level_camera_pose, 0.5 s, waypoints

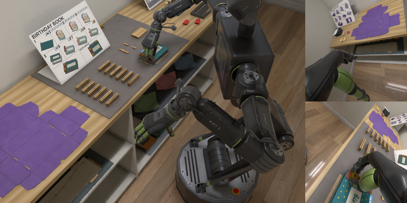R -20 1130 1423, 0 100 1, -55 1 -83, 16, tips 14 31 124, 23 61 125, 6 64 125, -10 43 56, -22 42 51. L -7 891 680, 0 100 1, 100 0 4, 96, tips 15 12 123, 21 -106 124, 4 -106 125, -13 -107 122, -28 -104 102. Base. Camera 1990, -1 73 69, 100 2 0
R495782606500600501445501417016t500500500i500500500m500500500r500500500l500500500 L498723420500600501600500504096t500500500i500500500m500500500r500500500l500500500 B500500500

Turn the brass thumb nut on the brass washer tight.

R495783606499600501427500432001t503513497i499496498m500494498l501499501
